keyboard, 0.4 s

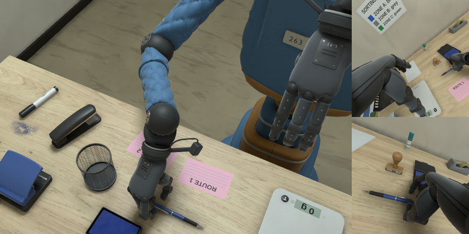R -41 795 336, 22 97 -14, -65 4 -76, 12, tips 17 26 108, 26 66 109, 6 44 75, -13 40 66. L 193 456 358, 0 100 0, 45 0 89, 96, tips 17 13 122, 29 -106 123, 6 -107 125, -18 -107 121. Camera 1711, 0 80 60, 100 0 0

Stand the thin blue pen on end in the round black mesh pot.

R> f17 w1
